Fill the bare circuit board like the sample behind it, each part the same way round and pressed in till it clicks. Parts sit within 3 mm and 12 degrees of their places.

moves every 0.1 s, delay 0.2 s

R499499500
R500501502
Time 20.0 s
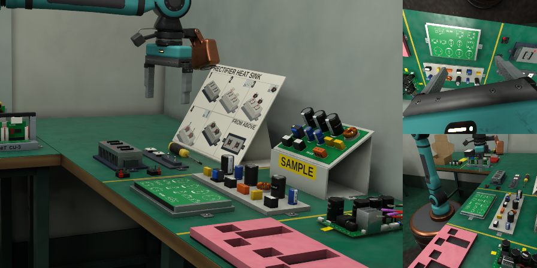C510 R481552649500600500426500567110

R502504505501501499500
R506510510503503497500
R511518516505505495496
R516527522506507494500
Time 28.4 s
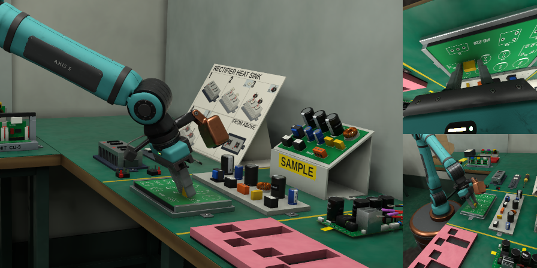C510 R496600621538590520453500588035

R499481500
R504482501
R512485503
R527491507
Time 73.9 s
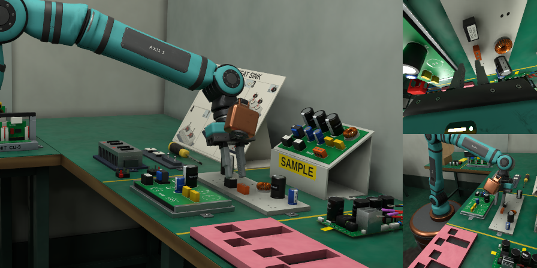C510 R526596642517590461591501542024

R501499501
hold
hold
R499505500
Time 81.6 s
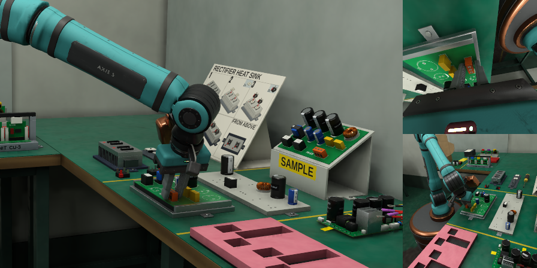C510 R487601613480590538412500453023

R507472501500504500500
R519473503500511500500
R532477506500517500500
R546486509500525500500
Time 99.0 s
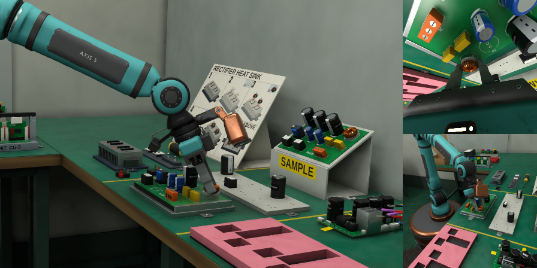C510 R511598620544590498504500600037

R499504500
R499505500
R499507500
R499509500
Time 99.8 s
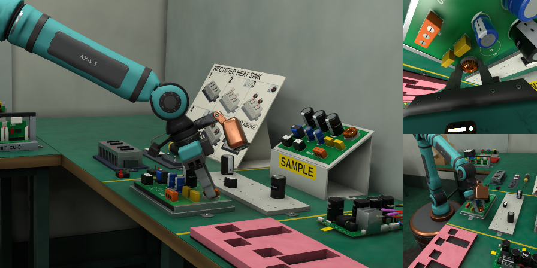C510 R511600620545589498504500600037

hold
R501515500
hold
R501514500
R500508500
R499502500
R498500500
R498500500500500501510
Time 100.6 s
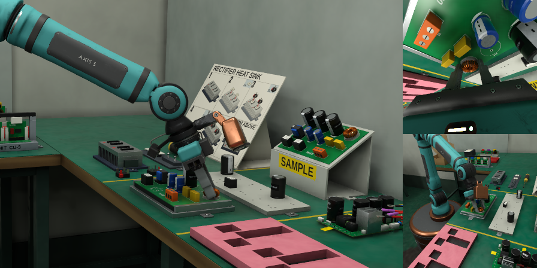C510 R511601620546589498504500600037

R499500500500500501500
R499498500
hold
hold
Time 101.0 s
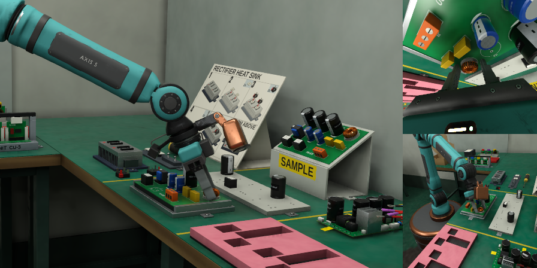C510 R511601620545589498504500600047

hold
hold
R499493500
R499487500
R500478500
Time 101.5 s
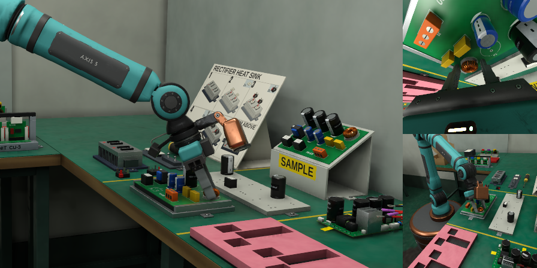C510 R511601620544590498504500600047

R504473502
R515473507
R527478513
R541486518
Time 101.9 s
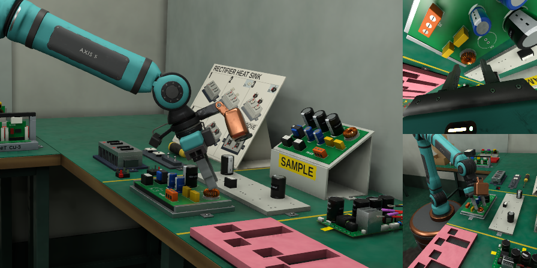C510 R512594620544590498504500600047

R550493522500499500500
R557497526
R560499527
R557499526
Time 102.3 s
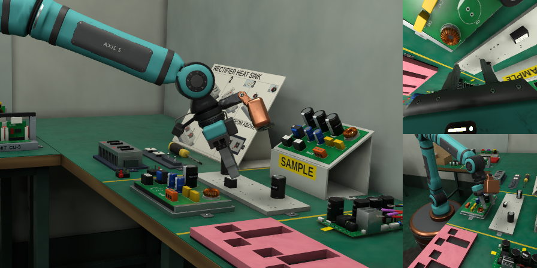C510 R526589626544590498504500600047

R552498524
R540498518
R528498513
R515498507
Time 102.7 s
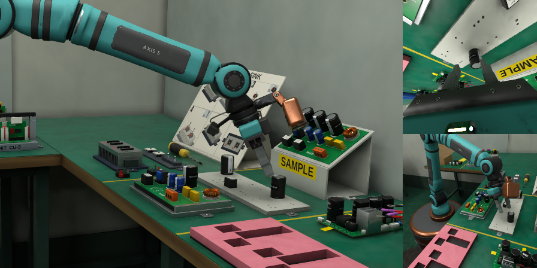C510 R546590635544590498503500600047

hold
hold
hold
R498508500
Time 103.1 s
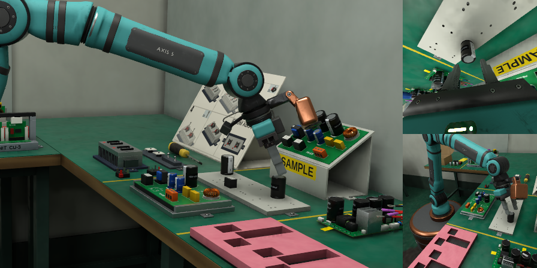C510 R551589638544590498503500600047

R499516500
R499522500
R499520500
R498514499
R498509499
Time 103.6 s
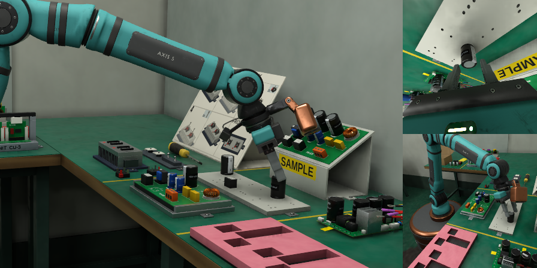C510 R552594638544590498503500600047

hold
hold
hold
R499498500500500500460
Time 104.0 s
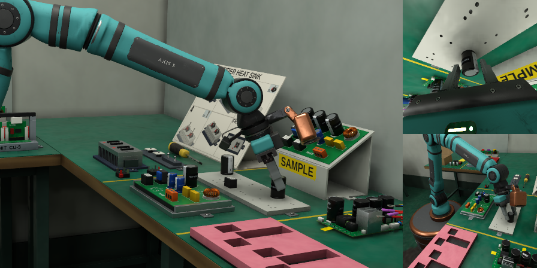C510 R551599638544590498503500600047

R499498500500500500460
R499498500500500500464
hold
hold
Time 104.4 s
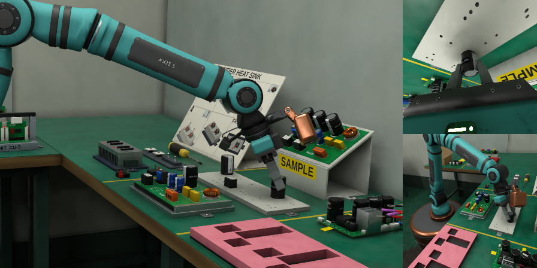C510 R551599638544590498503500600034

hold
R498490501500499500500
R496480501500498500500
R488465504500492500500
R477455506500484500500
R462451511500472500500
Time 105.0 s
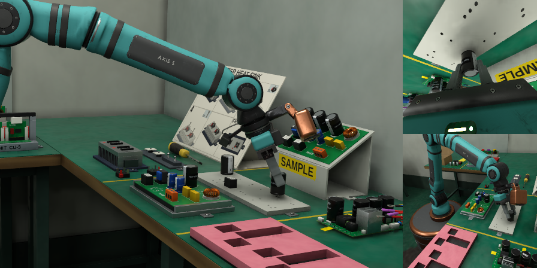C510 R551595638544590499502500600033

R450454515501463500500
R439466518501455500500
R432479520501450500500
R428490522501447500500
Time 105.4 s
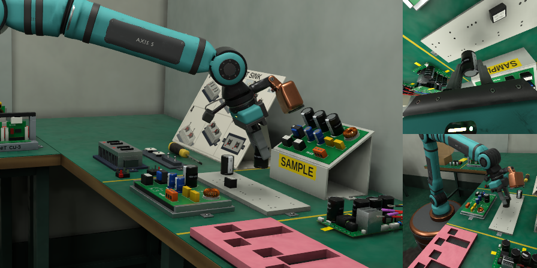C510 R538580642542590513469501595033

R426496523501445500500
R427500523501446501500
R431503521501449501500
R440512517501456501500
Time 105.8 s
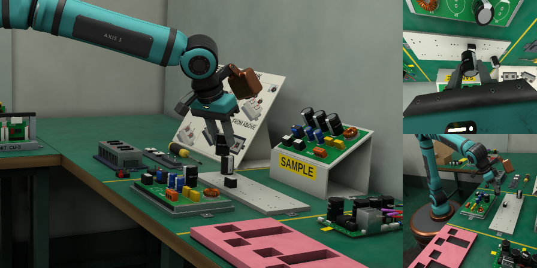C510 R514576649527590535419501559033

R451522514500464501500
R466532509500475501500
R480536506500486501500
R491533502500494501500
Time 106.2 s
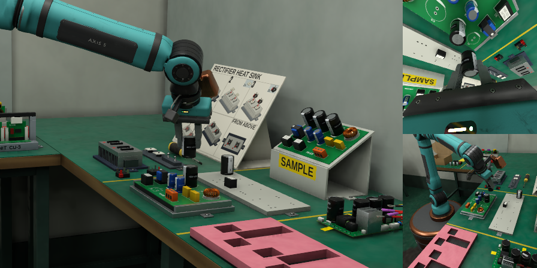C510 R494581655506590544401501512033

R496525500
R498514500
hold
R499501500
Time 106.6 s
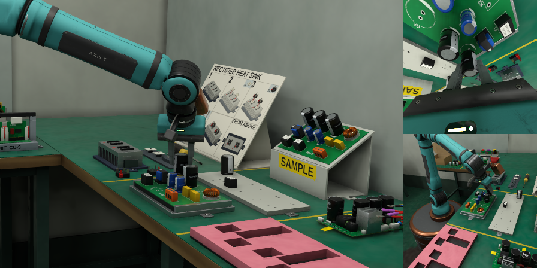C510 R491592656501590544400500503033

hold
hold
R499500500
R499502500
R499504500
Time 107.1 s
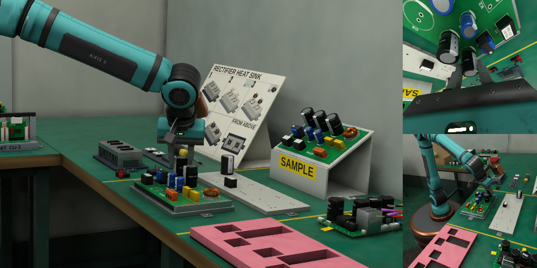C510 R491593656502590544400500503033

R499505500
R499507500
R499509500
R499511501
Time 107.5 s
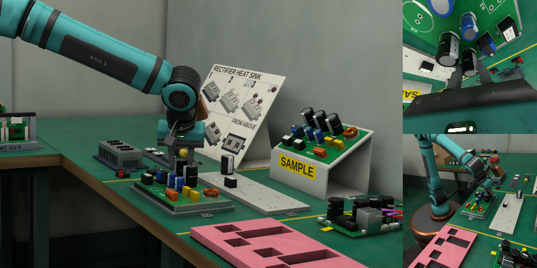C510 R491595656502590544400500503033

R499516502
R499517502
hold
hold
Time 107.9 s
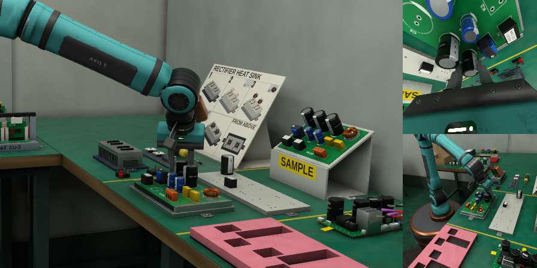C510 R491596656502589545400500503033

R499508501
R499502500
R499500500
R499500500500500500510
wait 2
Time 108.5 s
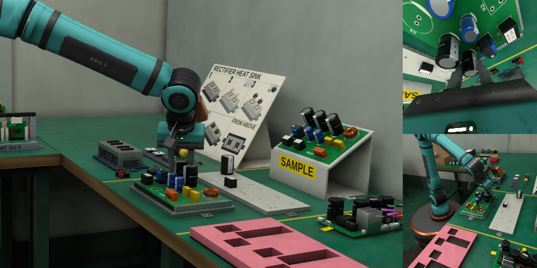C510 R491596656502590544400500503033

R498498499
hold
hold
hold
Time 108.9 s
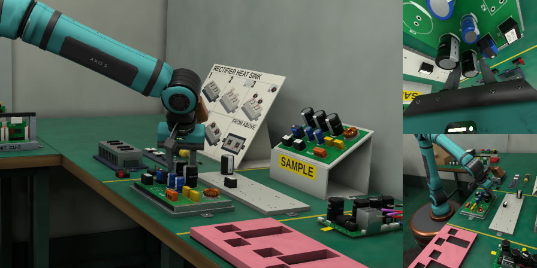C510 R491596656502590545400500503043

R499492500
R499485500
R499476501
R500471503
R508472511500504500500
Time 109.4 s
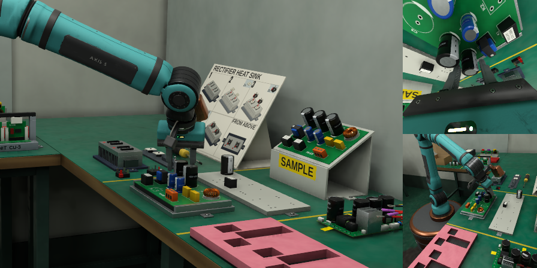C510 R491594656502590544400500503043

R516477520500508500500
R528486533500514500500
R537494544500518500500
R544502552500522500500
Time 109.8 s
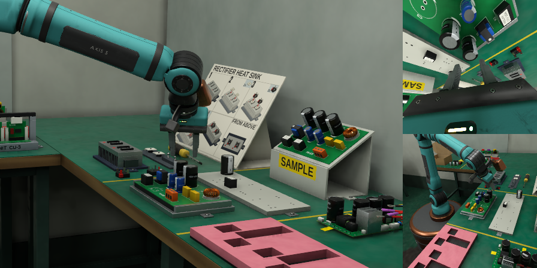C510 R494585659503590544400500507043

R547506556500523499500
R545510555500523499500
R541510551500521499500
R533509540500517499500
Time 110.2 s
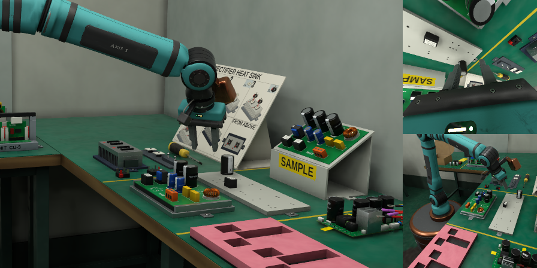C510 R508585675513590542405499531043

R524506529501512499500
R513503516501507499500
hold
hold
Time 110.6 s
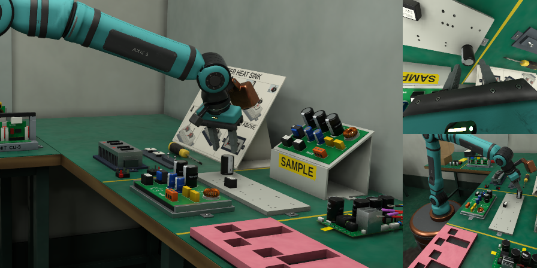C510 R521589690521590538413500550043

hold
R499508499
R499517499
R499522499
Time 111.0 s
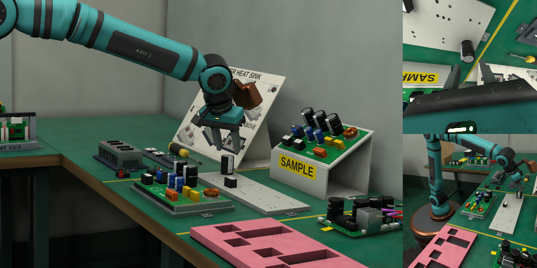C510 R522589692523590538415500553043

R499521500
R498515500
R499509500
R499503500
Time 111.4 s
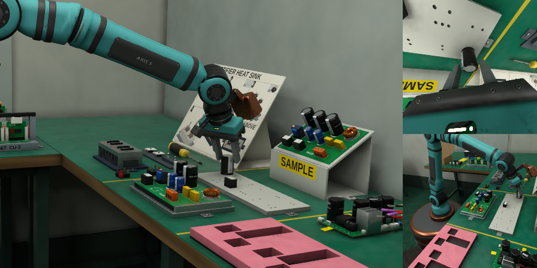C510 R522597692523590538415500552043

hold
hold
R499499500500500500460
R499499500500500500460
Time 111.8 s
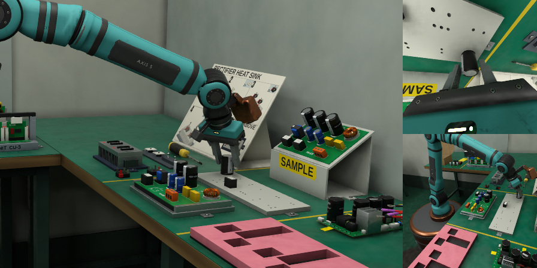C510 R522599692523590538415500552043

R499499500500500500466
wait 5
R499489499
R498478498500502500500
R496463490500507500500
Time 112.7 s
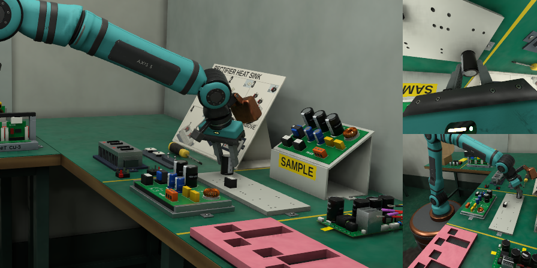C510 R522599692523590538415500552033

R493455481500514500500
R489456467500524499500
R486464456499533499500
R482477445499541500500
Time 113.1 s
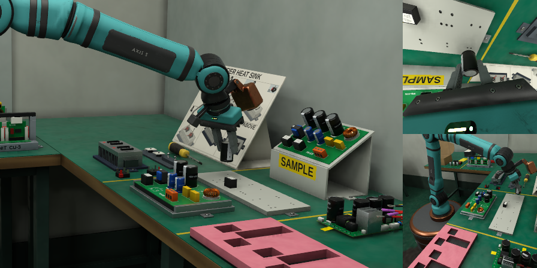C510 R521587688526590535421499561033

R480488437499547500500
R479496431499551500500
R479498429499553499500
R479499430499552500500
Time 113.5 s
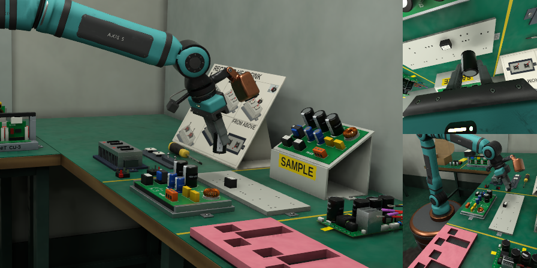C510 R516580669539590519459499591033

R479499433499550500500
R481500439499545500500
R483503447498539500500
R487510460498530500500
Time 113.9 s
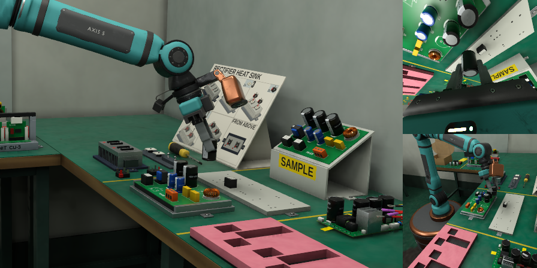C510 R509580645543590493518499598033

R491518471499521500500
R495525484499512500500
R497528493
R498525499
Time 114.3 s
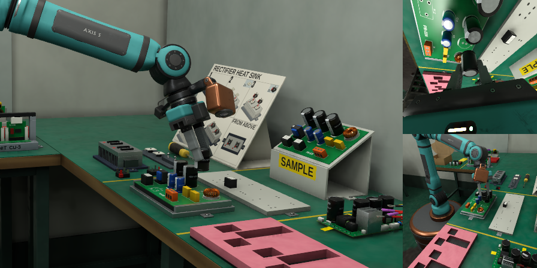C510 R505584632538590478551500586033

R498518500
R498510500
hold
hold
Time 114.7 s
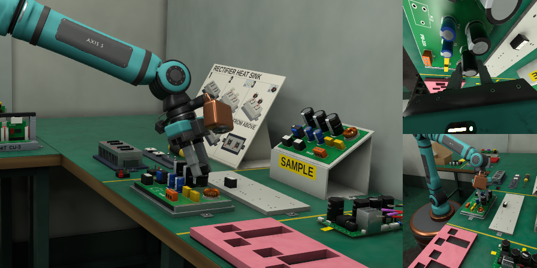C510 R505592631537590476553500585033

hold
R499500500
R499502500
R499504500
R499505500
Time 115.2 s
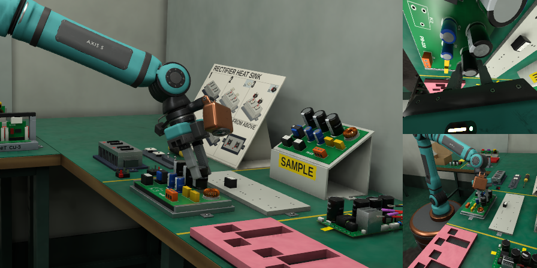C510 R505593631537590476553500585033

R500507500
R500509500
R500512499
R501516499
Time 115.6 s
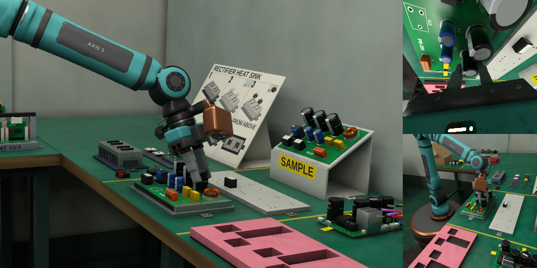C510 R505595631537590477553500585033

R501517499
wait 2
R500508499
R499502500
R499500500
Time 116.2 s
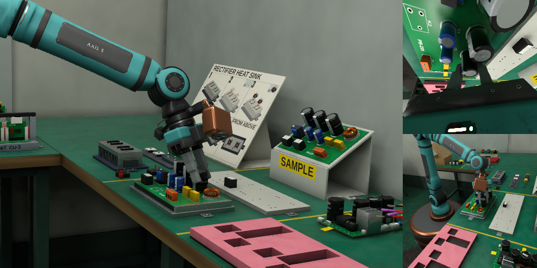C510 R505596631538589476553500585033

R498500500501500500510
hold
hold
hold
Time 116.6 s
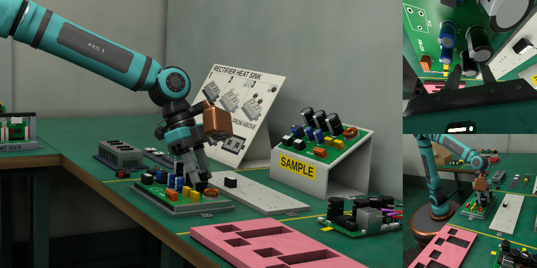C510 R505596631538590476553500585043

hold
R499498500
hold
R499498500
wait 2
R499492500
R499486500
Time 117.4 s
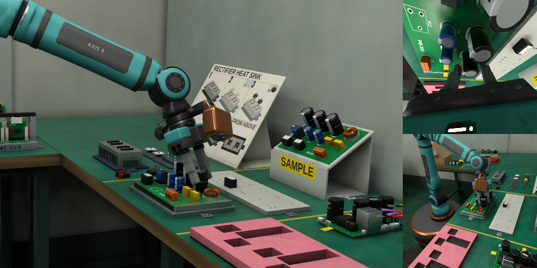C510 R505596631538590477553500585043

R499476500
R500472502500498500500
R504471508500492500500
R509477515500483501500
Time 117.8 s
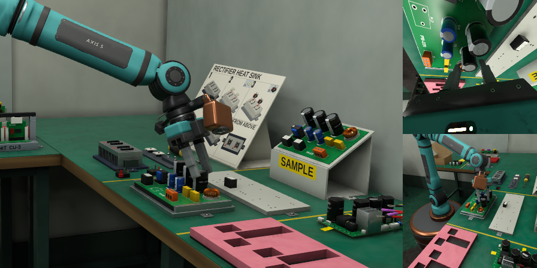C510 R505591631538590477553500585043

R517486525500472501500
R522496532500463501500
R526508538501457500500
R528516541501454500497
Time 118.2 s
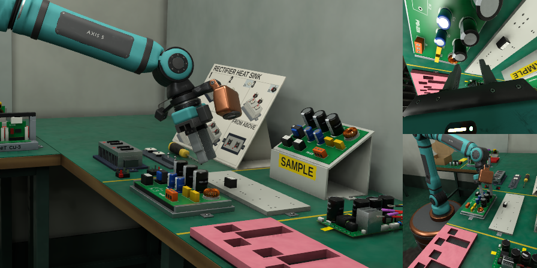C510 R509584637540590485532501595043

R527523540501454500500
R525526537501458500500
R519523529501466500500
R514518521501476500500
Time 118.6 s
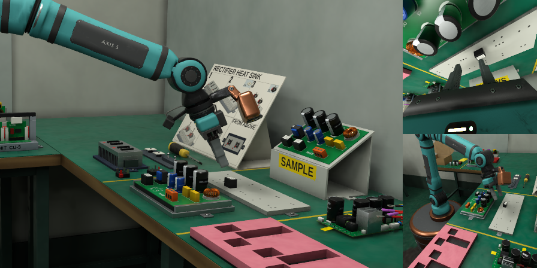C510 R518590651541591508479501598040

R507510511501486499500
hold
hold
hold
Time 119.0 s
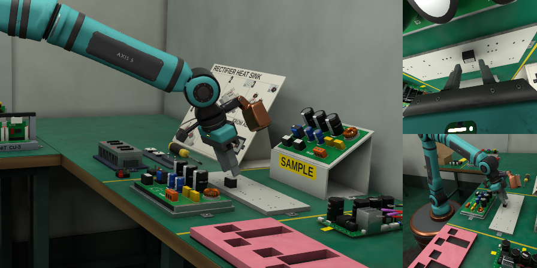C510 R523596657537591519453500588040

hold
R499505500
R499511500
R499516500
R499515500
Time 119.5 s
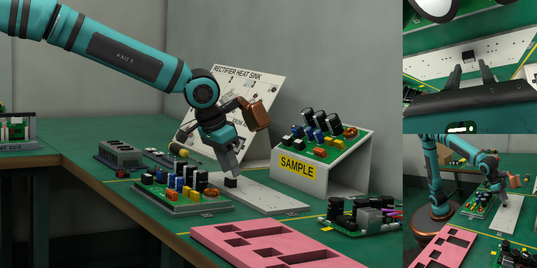C510 R523597657538590520453500588040

R499510500
R499505500500500500500
R498502500
hold
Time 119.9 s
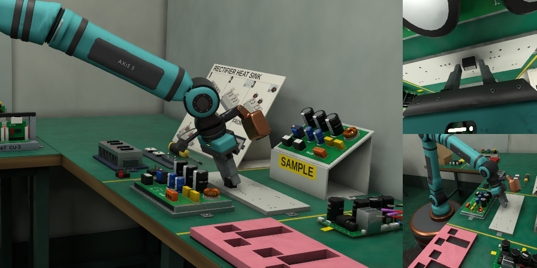C510 R523602657538590520453500588040

R498499500500500500460
hold
hold
hold
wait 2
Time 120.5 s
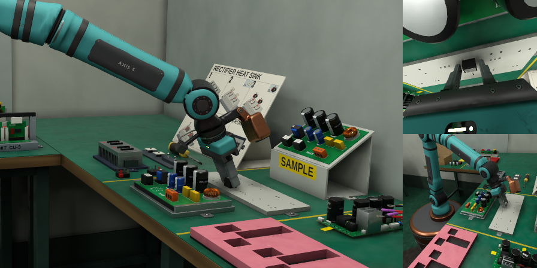C510 R523603658537591520453500588040

hold
hold
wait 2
R499489499
R497478498
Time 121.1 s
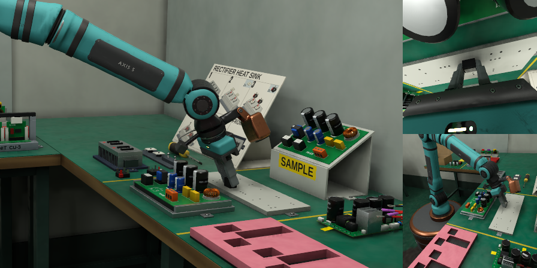C510 R523603658537591520453500588028

R490464495
R480455490
R467454483
R456459477
